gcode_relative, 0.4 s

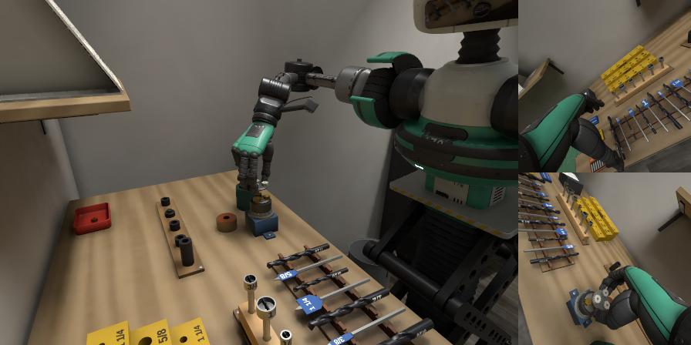R 441 -192 976, 0 0 -100, 86 51 0, 33, tips 15 23 125, 24 71 125, 6 70 125, -10 43 56, -22 41 51. L 391 325 1103, 0 0 -100, -100 0 0, 96, tips 15 12 123, 21 -106 124, 4 -106 125, -13 -107 122, -28 -104 102. Base. Camera 711 364 1247, -41 -84 -37, -89 45 -2

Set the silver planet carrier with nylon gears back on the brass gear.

T1 G91 G1 X-2.3 Y1.7 Z-15.3 A0.0 B0.0 C0.0 S18.0
